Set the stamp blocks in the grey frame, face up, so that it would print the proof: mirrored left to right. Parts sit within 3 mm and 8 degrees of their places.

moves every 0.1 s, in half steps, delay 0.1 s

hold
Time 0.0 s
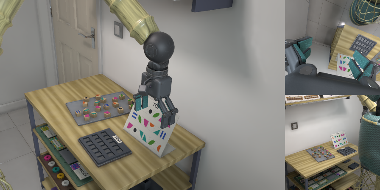C528 R512620439499600500435500576112e428493489

Re502490488
Re501476466
Re502468454
Re500472460
hold
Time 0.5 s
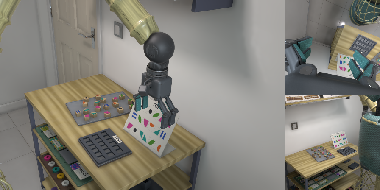C528 R512620438499600500435499576112e428489483

R498498502
hold
hold
hold
R500500500 B499500502
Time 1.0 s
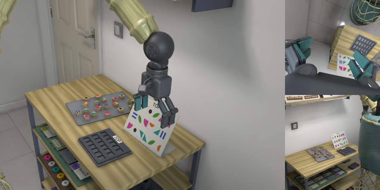C528 R512620439499600500435500576112e428487480

B497500511
B494500526
R498498504 B490500541
B486499553
R496498504 B484499562
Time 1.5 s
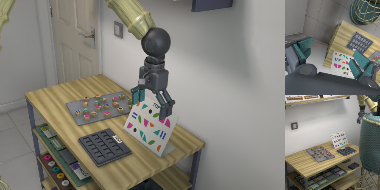C528 R510620454499600500428499570112e424488486

B483499567
B482499570
R500500500 B481499571
B482499567
B485499557
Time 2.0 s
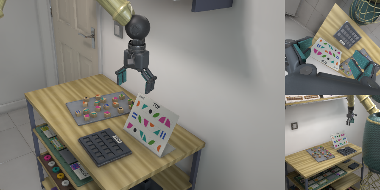C528 R494620493499600500413500548112e403488502

B488499547
R502502498 B491500535
B495500520
R502500496
hold
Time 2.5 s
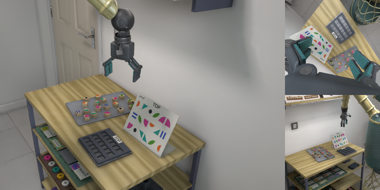C528 R482620511500600500407500536112e389488509

hold
hold
hold
R496504506500502500460
R495510516500504498460
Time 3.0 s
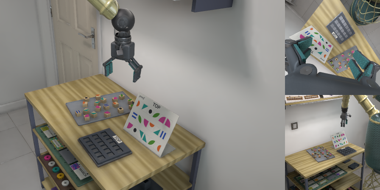C528 R483620511499600500407500536112e389488508

R487518537500508498460
R480524553500512500460
R476532565500514500461e481532537
R477540573502516500500e485532535
R477548575502518500500e503522522
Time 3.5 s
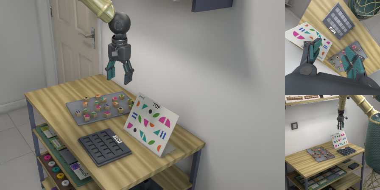C528 R479627524500600500411500546070e385494516

R475550575502518500500e509518518
R475554575502518500500e517518517
R475558575500516500500e513528526
R475562575502516500500e499544538
R475566575502518500500e490556546
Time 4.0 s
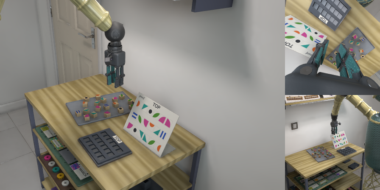C528 R472643545500600499420500560034e386501523

R475566575502518500500e488560546
R473566575502518500500e488562546
R475566575502516500500e488562544
R477564573500516500500e488564541
R475564573500518500500e487566539
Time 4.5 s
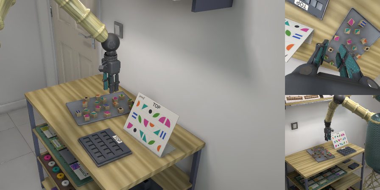C528 R465661566500600500431500572034e383519536

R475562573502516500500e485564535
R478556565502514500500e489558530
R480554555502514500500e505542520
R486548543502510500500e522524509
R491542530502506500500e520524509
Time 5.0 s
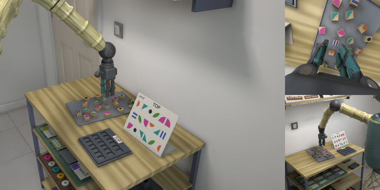C528 R459677583500600499442500582034e381535545

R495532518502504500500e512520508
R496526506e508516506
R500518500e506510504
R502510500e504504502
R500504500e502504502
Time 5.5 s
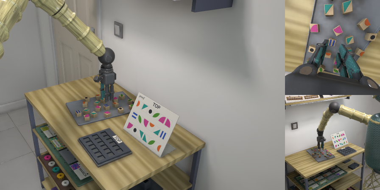C528 R458685587500600500444500583034e384541547

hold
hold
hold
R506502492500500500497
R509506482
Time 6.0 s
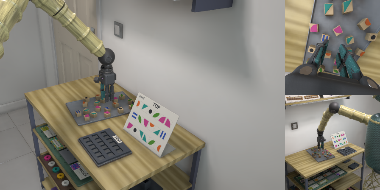C528 R458685587500600500444500583034e384541548

R513512473500498498500
R515514471e524496497
R511514480500498500500
R506512490
R502512496
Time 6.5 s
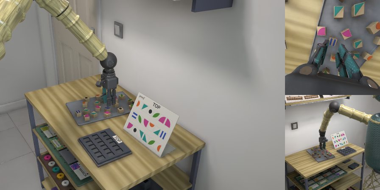C528 R462689581500600500443500582031e389541547

R500508500
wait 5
R498498500
hold
R498500500
hold
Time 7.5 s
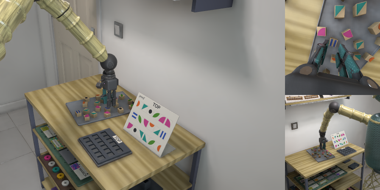C528 R462690580500600500443500582031e390542547

hold
R500508498500498500500
R500518494500496500500
R500524496
R500524498
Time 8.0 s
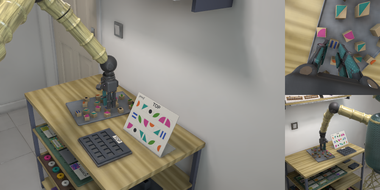C528 R462693580500600500442500581031e390543548

R500520500
R500514500
R500506500
hold
hold
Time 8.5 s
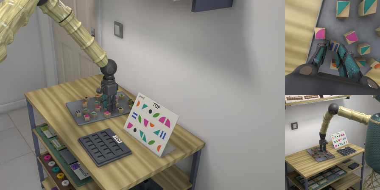C528 R462697580500600500442500581031e392546549

R500498500500500500484
hold
R500500500
hold
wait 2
R500490500e502490496
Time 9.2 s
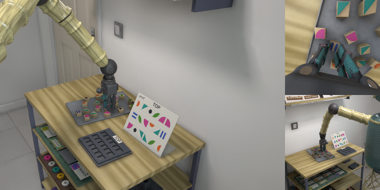C528 R462697580500600500442500581025e392546549

R500478500e498482494
R500464498e492476492
R500458492500496500500e490468488
R501454476498488500500e497456482
R504456456498478500500e509448478
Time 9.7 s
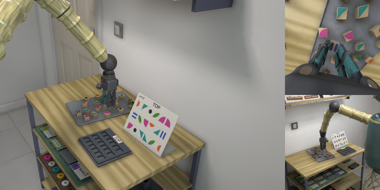C528 R462689579500600500440500580025e391541547

R507468430500466500500e531438469
R509482408500456500500e557436460
R510492396498450500500e576438451
R512498389498448500500
R512500387498446500500
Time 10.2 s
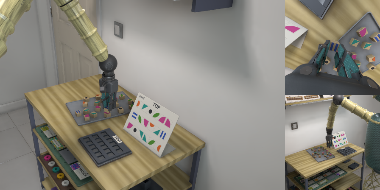C528 R464683556501600500414500552025e402524537

R512498389498446500500e605450428
R510498392498448500500
R512500389498448500500
R510500390498446500500
R510500392500446500500e585478421
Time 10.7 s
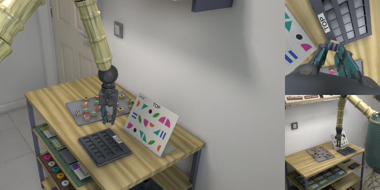C528 R467683525500600500400500503025e431511516

R510500394500448500500
R510502394498448500500
R510504404498454500500
R509506418498460500500
R508508436498468498500
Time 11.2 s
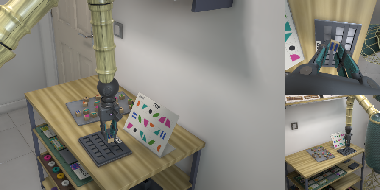C528 R470684497500600501410500457025e455507492

R504510454498478498500
R501510474498488500500
R500508490498494500500
R500506498
R500504500
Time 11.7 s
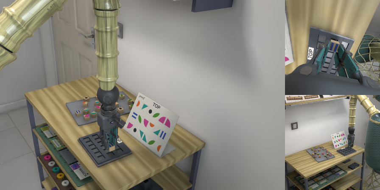C528 R471686488500600500418500443025e463508484

hold
hold
hold
hold
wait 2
R496502502502500500500
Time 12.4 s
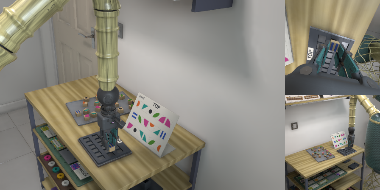C528 R471687488500600499418500443025e463509484

R494506506
R496510504
R498516500
R500518500
R500520500
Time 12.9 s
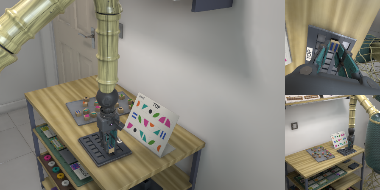C528 R470690489500600500418500443025e466511484

R500520500
R498518500e520520491
R498514500e518516489
R498514500e518514491
Re512510494
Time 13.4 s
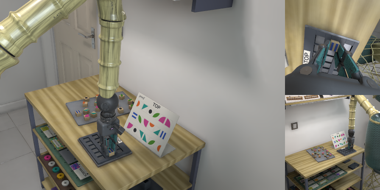C528 R470695489500600500418500443025e470516483

hold
hold
R498502502500500500510
R498502502500500500505
R498500500
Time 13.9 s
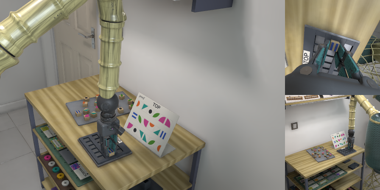C528 R470695489500600500418500443034e470517483

R500496498
R500490498
R498482500
R498472504500498500500
R496464506500494500500
